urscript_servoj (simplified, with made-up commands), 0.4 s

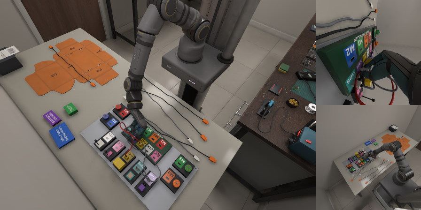R joints 12 48 12 103 -80 -37 -24, 575 107 42, 70 7 -71, -4 100 6, 1, tips 15 30 104, 14 49 105, 5 38 53. Torso joints 578. Base. Camera 747 357 696, -45 -36 -82, -67 74 5
servoj([0.2170, 0.8416, 0.2180, 1.7970, -1.3880, -0.6499, -0.4111])
rq_move(252)
set_thumb([0.015, 0.030, 0.104])
set_index([0.014, 0.049, 0.105])
set_middle([0.005, 0.038, 0.053])
set_torso([0.578])
set_base([0.000, 0.000, 0.0000])

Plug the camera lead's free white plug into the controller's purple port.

servoj([0.2523, 0.8858, 0.2255, 1.7876, -1.3557, -0.7110, -0.4347])
rq_move(255)
set_thumb([0.018, 0.052, 0.094])
set_index([0.018, 0.026, 0.094])
